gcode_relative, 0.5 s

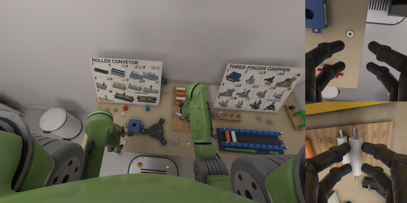R 409 -159 78, 0 1 -100, -99 10 0, 13, tips 19 -14 146, 18 15 146, -18 15 146, -18 -14 146. L 215 180 161, 0 0 -100, -100 -6 0, 33, tips 18 25 146, 18 -25 147, -18 -25 147, -18 25 147. Base. Camera 94 5 810, 47 4 -88, 8 -100 0

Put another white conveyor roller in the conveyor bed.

T1 G91 G1 X36.7 Y-85.1 Z36.1 A3.3 B4.0 C-28.0 S0.0
T2 G91 G1 X0.6 Y0.0 Z-0.1 A0.0 B0.0 C0.0 S33.3
